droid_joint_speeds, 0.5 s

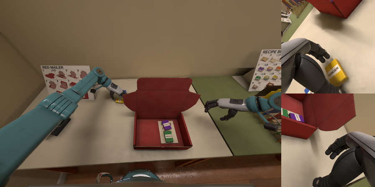R joints -10 70 11 110 96 -59 -43, 398 -381 118, 4 5 -100, 64 77 7, 59, tips 15 10 124, 21 84 125, 4 84 125. L joints 66 12 -45 32 82 -81 -95, 573 149 26, 3 -2 -100, 16 99 -2, 80, tips 15 1 125, 22 -94 125, 4 -94 125. Torso joints 332. Base. Head 0 48. Camera 138 0 566, 67 0 -74, 0 -100 0

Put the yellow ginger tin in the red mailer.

[0.00, 0.00, 0.00, 0.00, 0.00, 0.00, 0.00, 0.38, 0.000, 0.000, 0.000, 0.000, 0.000, 0.000, 0.000, 0.000, 0.000, 0.01, -0.05, 0.01, -0.14, 0.00, 0.03, -0.09, 0.18, 0.000, 0.000, 0.000, 0.000, 0.005, 0.001, 0.000, 0.003, 0.001, 0.000, 0.000, 0.000, 0.000, 0.00, 0.00]
